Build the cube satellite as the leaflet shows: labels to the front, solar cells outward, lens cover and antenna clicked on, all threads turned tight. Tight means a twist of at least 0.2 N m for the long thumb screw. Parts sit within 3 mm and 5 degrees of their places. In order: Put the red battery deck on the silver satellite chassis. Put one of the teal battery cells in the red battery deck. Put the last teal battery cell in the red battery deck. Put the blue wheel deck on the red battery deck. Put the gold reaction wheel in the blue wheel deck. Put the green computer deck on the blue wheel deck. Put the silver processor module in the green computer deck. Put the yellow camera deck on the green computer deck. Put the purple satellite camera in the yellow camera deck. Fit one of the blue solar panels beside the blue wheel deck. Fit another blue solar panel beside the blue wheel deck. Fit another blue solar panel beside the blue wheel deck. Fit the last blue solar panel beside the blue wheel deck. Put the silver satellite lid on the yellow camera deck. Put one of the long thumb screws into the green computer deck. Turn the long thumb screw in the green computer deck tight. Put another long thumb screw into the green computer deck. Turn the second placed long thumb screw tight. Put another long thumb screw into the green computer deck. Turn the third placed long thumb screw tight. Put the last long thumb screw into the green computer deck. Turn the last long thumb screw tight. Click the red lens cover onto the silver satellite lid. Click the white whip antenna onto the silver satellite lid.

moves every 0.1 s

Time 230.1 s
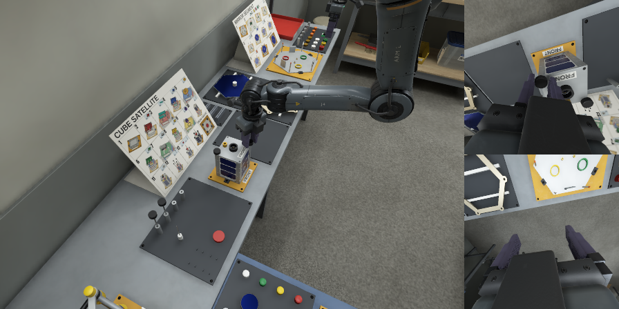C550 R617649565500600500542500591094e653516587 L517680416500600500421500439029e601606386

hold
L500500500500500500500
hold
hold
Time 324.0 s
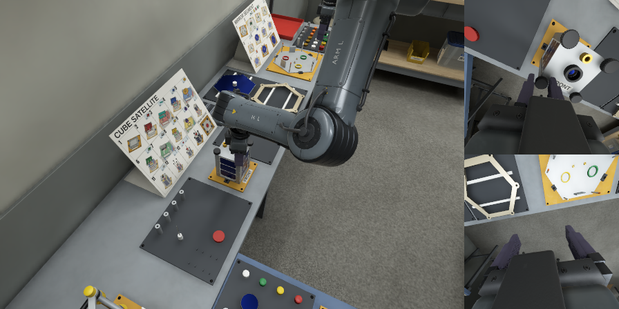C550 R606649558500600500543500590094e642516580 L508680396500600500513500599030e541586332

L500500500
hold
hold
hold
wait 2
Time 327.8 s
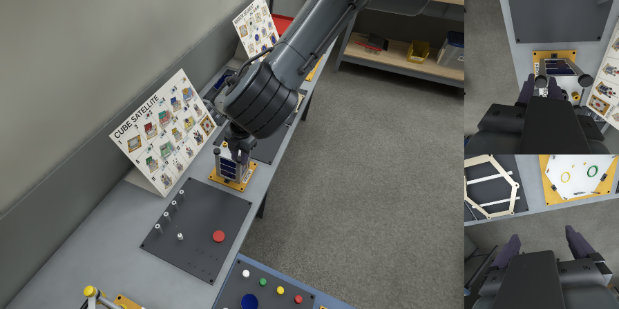C550 R606649558500600500543500590094e642516580 L508681396500600500420500560030e512567334

L500500499500477500500
L501500500500457500500
L501500500500449500500
L500500500500448500500
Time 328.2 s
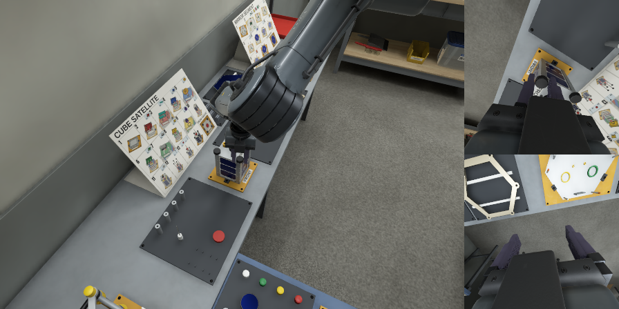C550 R606649558500600500543500590094e642516580 L508680396500600500400500501030e514568333

L499500500500448500500
L499500500500448500500
L500500500500448500500
L500500500500449500500
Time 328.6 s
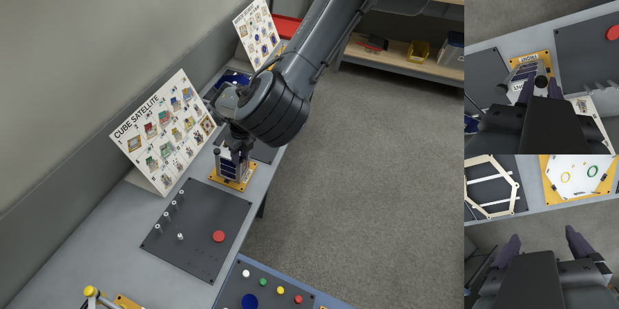C550 R606649558500600500543500590094e642516580 L508680396500600500430500429030e517570332

L500500500500448500500
L500500500500448500500
L500501500500448500500
L500500500500448500500
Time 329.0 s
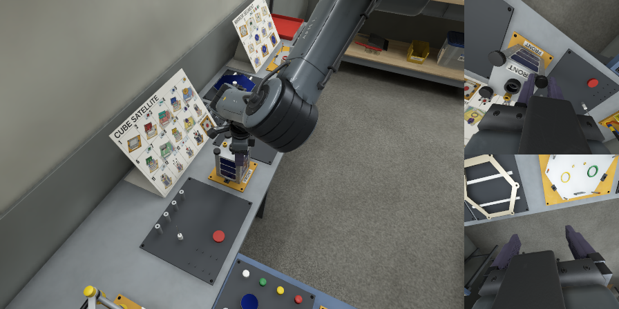C550 R606649558500600500543500590094e642516580 L508681396500600500503500400030e520572331

L500500500499448500500
L500500500499448500500
L500500501500448500500
L500500500500448500500
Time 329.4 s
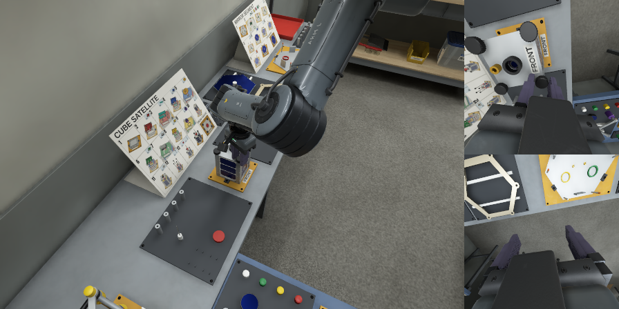C550 R606649558500600500543500590094e642516580 L508680396500600500574500433030e524575331

L500500500500448500500
L500500500500449500500e507504500
L500500500500448500500
L500500500500448500500
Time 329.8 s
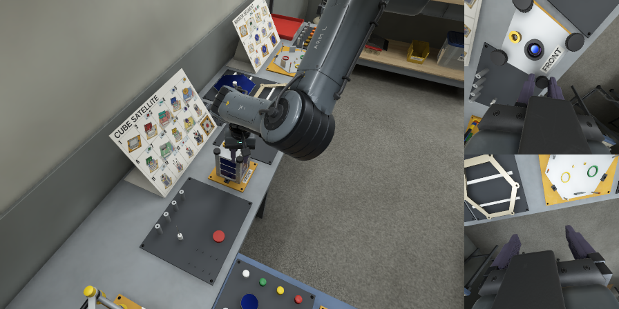C550 R606649558500600500543500590094e642516580 L508680396500600500600500507030e528577330

L501500500499448500500
L500500500499448500500
L500500501500448500500
L500500500500448500500
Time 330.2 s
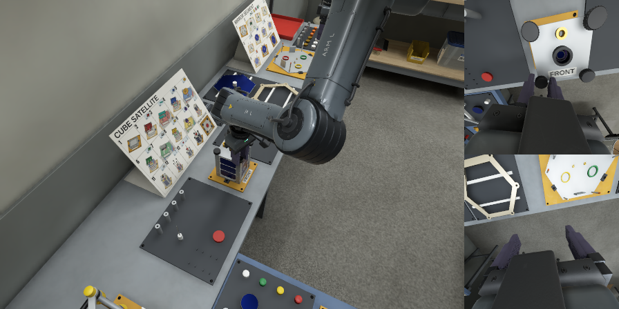C550 R606649558500600500543500590094e642516580 L508680396500600500564500577030e534581331

L500501500500448500500
L500501500500452500500
L500500499500471500500
L500500499500490500500
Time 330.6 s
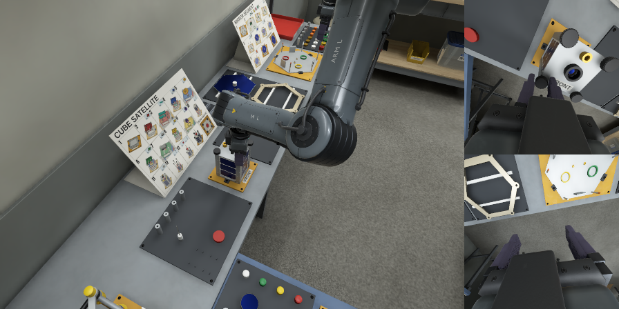C550 R606649558500600500543500590094e642516580 L508681396500600500513500599030e540585332

hold
L500500501500500500470
hold
hold
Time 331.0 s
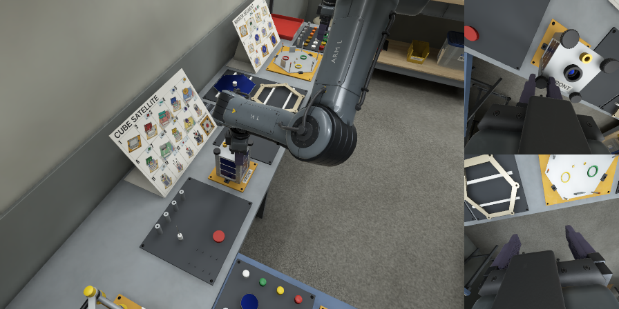C550 R606649558500600500543500590094e642516580 L508681396500600500513500599024e540585332

hold
hold
hold
L500500500500523500500
L500500500500545500500
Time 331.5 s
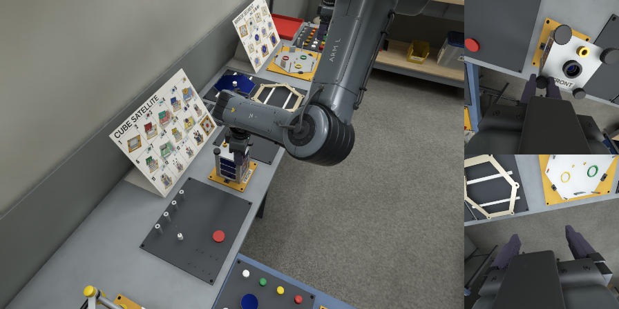C550 R606649558500600500543500590094e642516580 L508681396500600500537500593023e539584332

L500500500500551500500
L500500500500552500500
L500500500500552500500
L500500500500552500500
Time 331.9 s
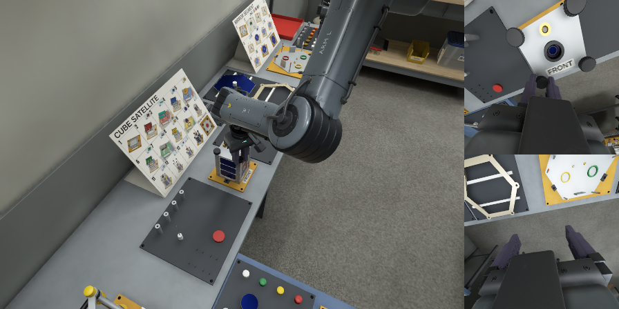C550 R606649558500600500543500590094e642516580 L508681396500600500592500539023e532580331

L500500500500552500500
L500500500500552500500
L500500500500552500500
L500500500500552500500
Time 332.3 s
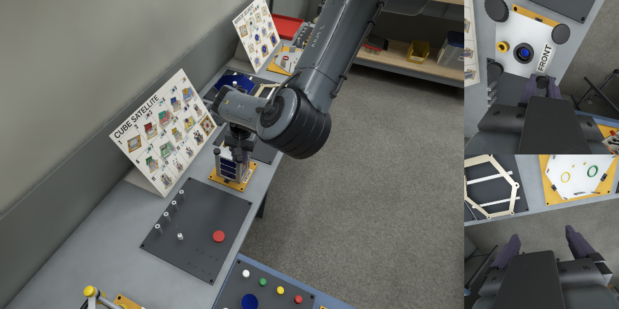C550 R606649558500600500543500590094e642516580 L508681396500600500592500460023e526577331

L500500500500552500500
L499499500500552500500
L499499500500552500500
L499499500500552500500
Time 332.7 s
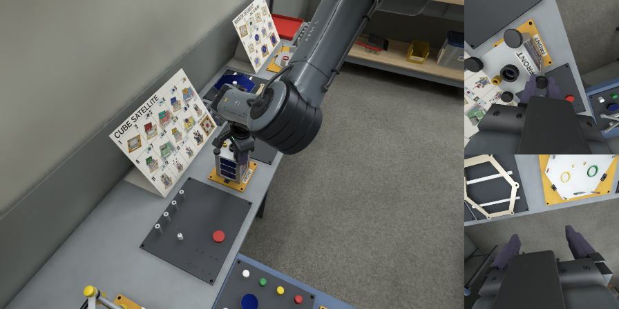C550 R606649558500600500543500590094e642516580 L508681396500600500535500406023e522574331

L499499500500552500500
L499499500500552500500
L499499500500552500500
L499499500500552500500
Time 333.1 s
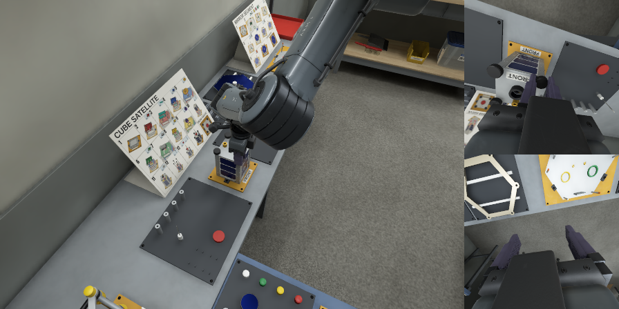C550 R606649558500600500543500590094e642516580 L508681396500600500457500410023e518571332

L499499500500552499500
L499499500500552500500
L499499500500552500500
L499499500500552500500
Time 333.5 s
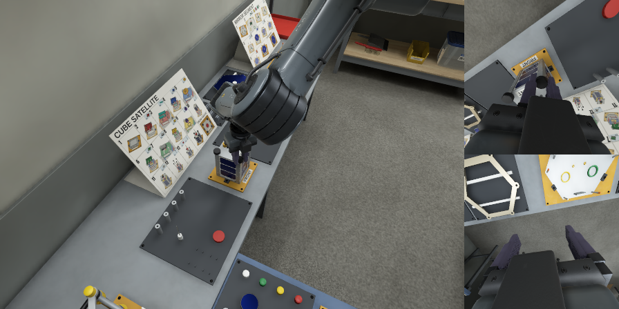C550 R606649558500600500543500590094e642516580 L508681396500600500405500468023e515569333

L499499500500552500500
L500499500500552500500
L500499500500552500500
L500499500500549500510
